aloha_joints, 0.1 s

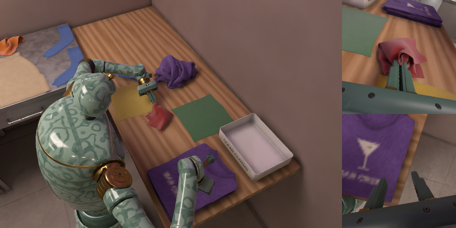R joints 70 86 -39 138 129 -115 58, 393 -349 987, 27 0 -96, 49 -86 14, 50. L joints 54 71 -61 94 164 -74 -75, 463 263 851, 2 -91 -42, -100 -2 0, 3. Torso joints 235. Base. Camera 106 -721 1984, 27 59 -77, 89 -45 -3
[0.939, 1.233, -1.058, 1.646, 2.860, -1.286, -1.315, 0.03, 1.226, 1.499, -0.680, 2.401, 2.248, -2.016, 1.010, 0.45, 0.235, 0.000, 0.000, 0.000]

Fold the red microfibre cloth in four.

[0.943, 1.226, -1.059, 1.640, 2.857, -1.288, -1.311, 0.02, 1.226, 1.499, -0.680, 2.401, 2.247, -2.016, 1.010, 0.45, 0.235, 0.000, 0.000, 0.000]
